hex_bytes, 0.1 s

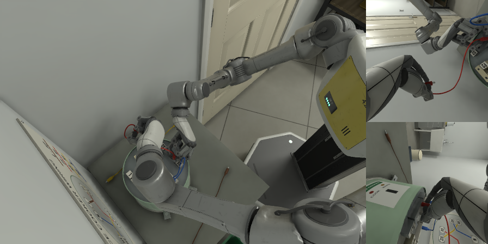R -53 898 304, -55 54 -64, 74 -4 -67, 2, tips 18 38 121, 19 63 123, 7 48 68, -11 47 60. L -153 704 326, -70 55 46, -55 0 -84, 0, tips 18 -38 122, 19 -61 124, 7 -48 72, -11 -45 64. Base. Camera 1820, -2 90 45, 100 2 0

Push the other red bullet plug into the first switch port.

800800800800800800E947F37C98037F58378058007F982E8007EC826800800800800800800FFE800800800800800800800800800800800800800800800
